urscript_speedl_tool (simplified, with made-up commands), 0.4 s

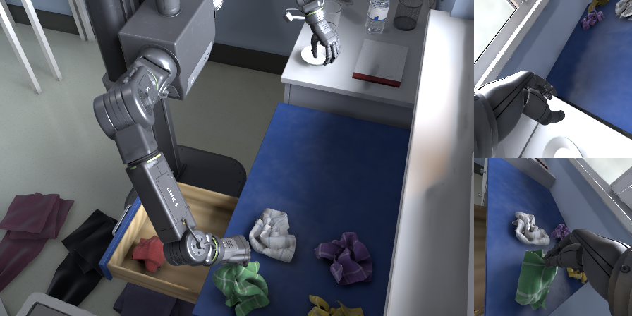R -30 987 514, 8 100 3, 89 -9 44, 0, tips 13 36 106, 20 40 105, 5 41 107, -8 35 47, -18 35 43. L 231 909 1147, 0 100 0, -66 0 75, 31, tips 12 -17 104, 17 -61 106, 3 -61 105, -10 -62 102, -23 -64 92. Base. Camera 1217, -2 77 64, 100 3 0

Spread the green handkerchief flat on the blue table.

right: speedl(in_tool([-0.005, 0.020, -0.045, -0.19, -0.01, 0.00]), a=5)
right: rq_move(255)
right: set_thumb([0.000, 0.000, 0.000])
right: set_index([0.000, 0.000, 0.000])
right: set_middle([0.000, 0.000, 0.000])
right: set_ring([0.000, 0.000, 0.000])
right: set_little([0.000, 0.000, 0.000])
left: speedl(in_tool([0.000, 0.000, 0.000, 0.00, 0.00, 0.00]), a=5)
left: rq_move(155)
left: set_thumb([0.000, 0.000, 0.000])
left: set_index([0.000, 0.000, 0.000])
left: set_middle([0.000, 0.000, 0.000])
left: set_ring([0.000, 0.000, 0.000])
left: set_little([0.000, 0.000, 0.000])
set_base([0.000, 0.000, 0.000])
